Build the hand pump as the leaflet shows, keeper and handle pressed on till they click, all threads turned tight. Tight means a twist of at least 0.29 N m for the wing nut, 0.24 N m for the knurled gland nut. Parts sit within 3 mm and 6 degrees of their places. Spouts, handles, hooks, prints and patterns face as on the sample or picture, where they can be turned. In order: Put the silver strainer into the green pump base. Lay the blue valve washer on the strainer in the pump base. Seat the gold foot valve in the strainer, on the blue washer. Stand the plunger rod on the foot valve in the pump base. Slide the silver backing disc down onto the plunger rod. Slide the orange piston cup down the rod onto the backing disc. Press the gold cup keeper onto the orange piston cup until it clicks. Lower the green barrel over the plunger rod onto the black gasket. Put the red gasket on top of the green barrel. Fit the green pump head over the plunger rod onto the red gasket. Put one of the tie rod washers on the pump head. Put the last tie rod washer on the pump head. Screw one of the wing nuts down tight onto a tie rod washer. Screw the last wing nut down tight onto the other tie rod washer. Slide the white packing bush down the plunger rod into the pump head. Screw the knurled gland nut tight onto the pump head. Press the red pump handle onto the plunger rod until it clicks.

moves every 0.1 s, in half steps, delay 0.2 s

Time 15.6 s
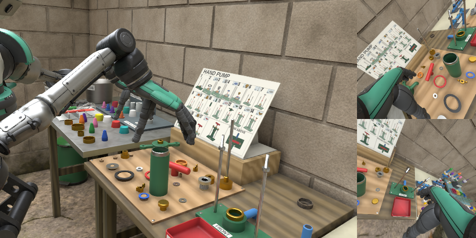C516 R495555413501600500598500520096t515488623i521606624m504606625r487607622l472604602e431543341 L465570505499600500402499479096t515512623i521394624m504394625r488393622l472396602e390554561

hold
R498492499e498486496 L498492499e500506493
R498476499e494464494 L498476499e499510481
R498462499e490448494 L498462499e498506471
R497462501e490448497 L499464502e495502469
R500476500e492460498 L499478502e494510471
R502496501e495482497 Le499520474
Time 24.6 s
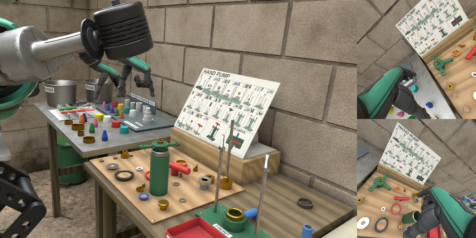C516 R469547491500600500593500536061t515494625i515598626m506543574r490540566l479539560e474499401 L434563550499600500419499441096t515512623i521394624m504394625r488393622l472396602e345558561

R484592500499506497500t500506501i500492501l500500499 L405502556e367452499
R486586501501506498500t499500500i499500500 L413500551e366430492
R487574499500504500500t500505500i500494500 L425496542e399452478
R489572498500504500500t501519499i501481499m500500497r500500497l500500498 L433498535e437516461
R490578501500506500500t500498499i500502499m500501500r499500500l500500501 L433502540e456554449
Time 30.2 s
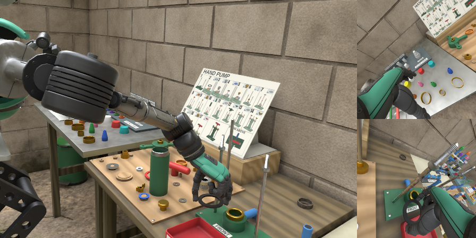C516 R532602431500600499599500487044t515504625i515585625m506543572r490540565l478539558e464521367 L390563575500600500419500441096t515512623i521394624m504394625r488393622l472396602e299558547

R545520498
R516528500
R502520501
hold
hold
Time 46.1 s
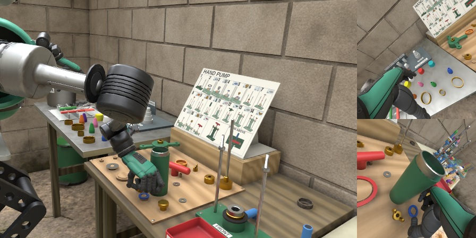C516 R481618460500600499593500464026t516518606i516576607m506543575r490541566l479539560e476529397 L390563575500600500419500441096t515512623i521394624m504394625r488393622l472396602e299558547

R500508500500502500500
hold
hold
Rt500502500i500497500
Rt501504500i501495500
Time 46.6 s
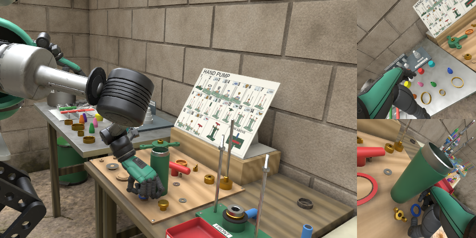C516 R481621460500600499593500463026t516518606i516576607m506543575r490541566l479539560e476531398 L390563575500600500419500441096t515512623i521394624m504394625r488393622l472396602e299558547

hold
Rt501503500i501495500
Ri500495500
Ri500495500
Rt500503500i500495500
Rt500504500i500495500
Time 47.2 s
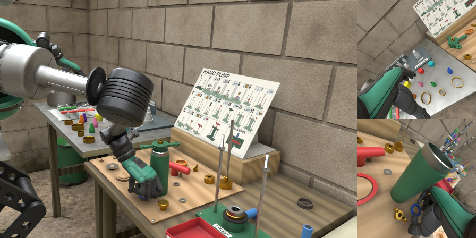C516 R482621460500600499593500463018t517523606i517568607m506543575r490541566l479539560e476531398 L390563575500600500419500441096t515512623i521394624m504394625r488393622l472396602e299558547

Rt500501499i500499499m500500499r500500499l500500499
Rt500502499i501497498m500500497r500500497l500500497
hold
Rt500503499i501495499m500500497r500500497l501500497
Rm500500497r500500497
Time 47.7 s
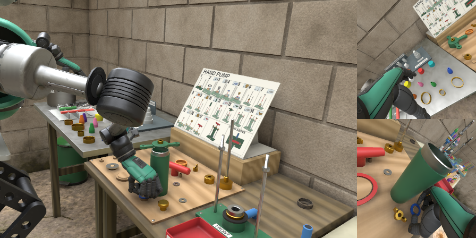C516 R482621460500600499593500463016t517524606i517567608m506543573r490541565l478539559e476531398 L390563575500600500419500441096t515512623i521394624m504394625r488393622l472396602e299558547

Rm500500497r500500497l501501498
hold
R500500500m500500497r500501498l500501498
R500492500
R500482500500498500500
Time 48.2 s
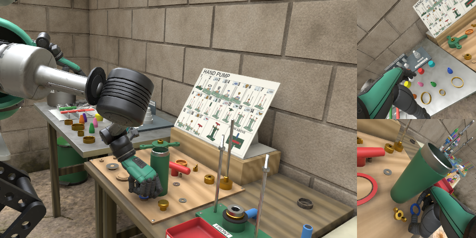C516 R481621460500600499593500463015t517524607i517567608m506543568r490541561l479540555e476531398 L390563575500600500419500441096t515512623i521394624m504394625r488393622l472396602e299558547

R502476501
R503472499
R511458493
R521444484500498500500e495468465
R536432474500496500500e489460447
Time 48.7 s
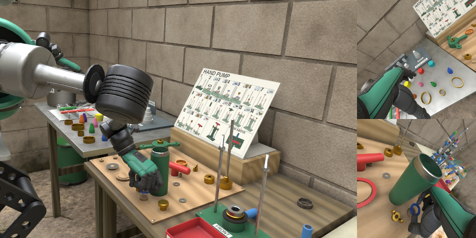C516 R482615460500600499593500464015t518525607i517567609m506543566r490541560l479541554e476529396 L390563575500600500419500441096t515512623i521394624m504394625r488393622l472396602e299558547

R549428464500492500500
R562438453500490500500
R571450446500488500500
R578460441500488500500
R581470441500488500500
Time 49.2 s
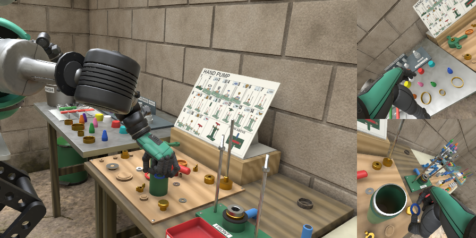C516 R495598450500600499595500470015t518525607i517567609m506543566r490541560l479541554e471520380 L390563575500600500419500441096t515512623i521394624m504394625r488393622l472396602e299558547

R584478440498488499500
R586484444498486499500
R591494451501488498500
R597508461501490498500
R596526477500492500500e519494523
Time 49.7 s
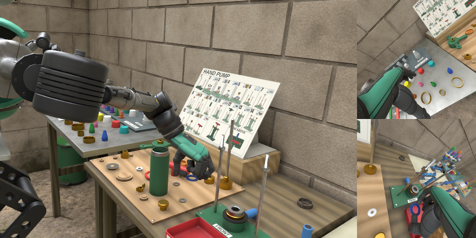C516 R518591434500600499598500482015t518525607i517567609m506543566r490541560l479541554e461520364 L390563575500600500419500441096t515512623i521394624m504394625r488393622l472396602e299558547

R591540490500494500500e531492541
R582542499
R566544501
R540542503
R514536504
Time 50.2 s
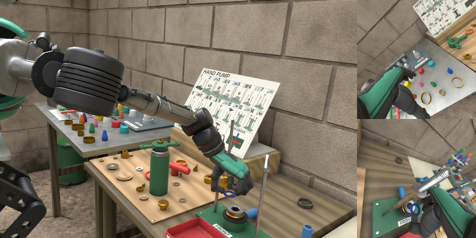C516 R542600429499600499599501487015t518525607i517567609m506543566r490541560l479541554e466519370 L390563575500600500419500441096t515512623i521394624m504394625r488393622l472396602e299558547

R501522503
hold
hold
hold
R500504500496500500500
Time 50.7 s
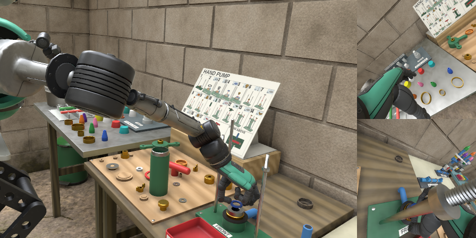C516 R546606430500600499599500487015t518525607i517567609m506543566r490541560l479541554e469521376 L390563575500600500419500441096t515512623i521394624m504394625r488393622l472396602e299558547

R499508497492500498500
R498508499494500499500
R498508499
R500508500
R500508500
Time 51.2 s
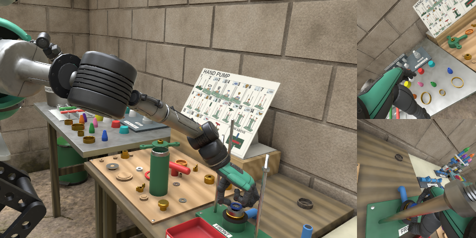C516 R545608429500600495599499487015t518525607i517567609m506543566r490541560l479541554e470521377 L390563575500600500419500441096t515512623i521394624m504394625r488393622l472396602e299558547

R500504500
hold
R500500500
hold
Rt499501500i501496498
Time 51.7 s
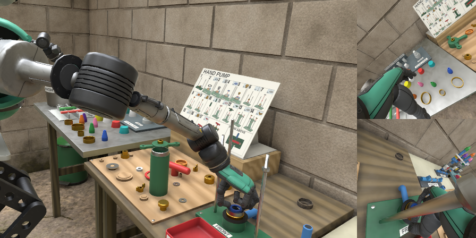C516 R545609429500600495599499487015t518525607i517567609m506543566r490541560l479541554e470522378 L390563575500600500419500441096t515512623i521394624m504394625r488393622l472396602e299558547

Ri500498499
Rt500499500i500501500
Ri500502500
Rt500497499i500503500
Rt499494500i499507500m500500503r500500502l500500502
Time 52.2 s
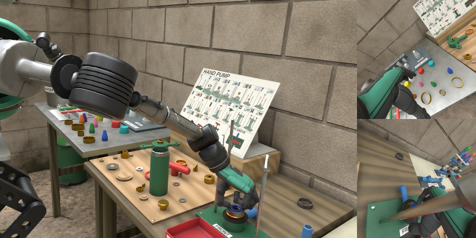C516 R545609429500600495599499487016t517524607i517567608m506543566r490541560l479541554e470522378 L390563575500600500419500441096t515512623i521394624m504394625r488393622l472396602e299558547

Rt499496500m500500505r500498503l500499504
Ri499504499m500500506r500498503l500499504
R500496500r500499503l500499503
R498482499i500500499m500500503
R494468499l500500501
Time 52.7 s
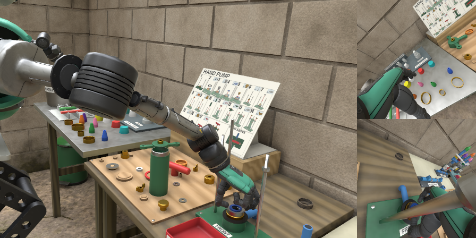C516 R545609429500600495599499487024t517519607i516574608m506543572r491539563l479539558e470522378 L390563575500600500419500441096t515512623i521394624m504394625r488393622l472396602e299558547

R487468499500502500500r500500502
R484476500
R490488501r499501501l501500501
R497496501
hold
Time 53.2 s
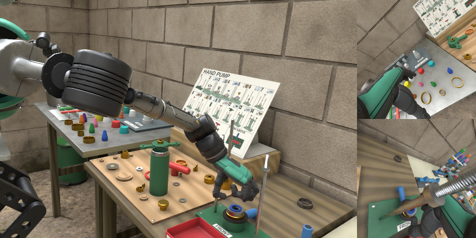C516 R543602429501600495599499486024t516519607i516574607m506543574r491539566l478539559e468521374 L390563575500600500419500441096t515512623i521394624m504394625r488393622l472396602e299558547

hold
Ri500500501
Rt500499504i499503506
Rt501491512i498513514
Rt502480516i498524515
Rt499473511i500525508
Rt499479504
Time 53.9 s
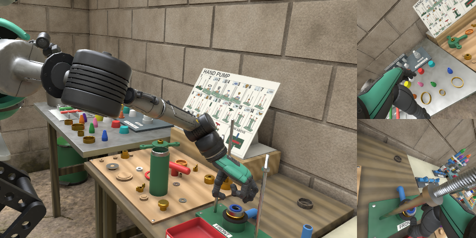C516 R543602429500600495599499486030t517517612i515580616m506543574r490540566l479539560e468520374 L390563575500600500419500441096t515512623i521394624m504394625r488393622l472396602e299558547

Rt498490500i501506499
Rt499496499
Ri500501500
Rt499503501i500496502
R489490503500502500500t499511501i500486502
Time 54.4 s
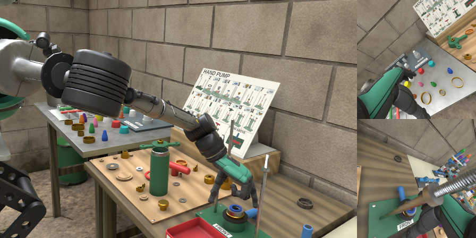C516 R543602429500600495599499486070t516489623i515605623m506543574r490540566l479539560e468520374 L390563575500600500419500441096t515512623i521394624m504394625r488393622l472396602e299558547

R473478507t500516501i500483501
R452470507501506498500i500488500
R432464502501510498500t500510500i500491500
R416468502503512499500t500512500i500488500
R403474508503514499500t500514500i500488500
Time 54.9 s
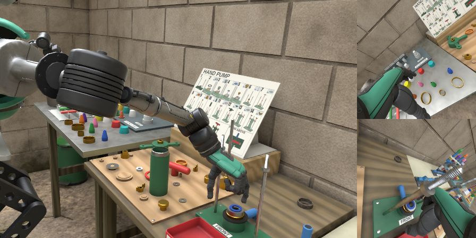C516 R537599430501600495599498484047t515504624i515589625m506543574r490540566l479539560e466520371 L390563575500600500419499441096t515512623i521394624m504394625r488393622l472396602e299558547

R401486519501516498500t500506500i500494500
R403502532500518500500t500503500i500496500m500500499r500500499l500500499e508494509
R413524542502516501500t500499500i500497500m500501500r501500500l500499500e525492533
R424542551502514501500t500503500e536502553
R439554550500510500500t500502500i500498500m500500501e538512562
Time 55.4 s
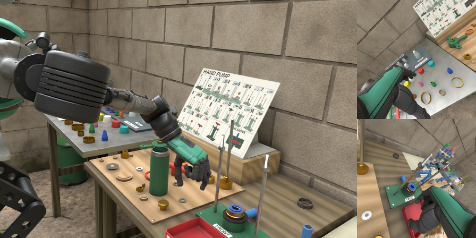C516 R512594434502600497595497470028t515517625i515576625m506543574r490540566l479539559e462520365 L390563575500600500419500441096t515512623i521394624m504394625r488393622l472396602e299558547

R452554544t500506499i500494499m500500498r499500498l500501498e534512561
R470548529t500502500i499500500m499500500r499500500l500501500
R485538514i500501500m500500501
R495522504
Ri500501500
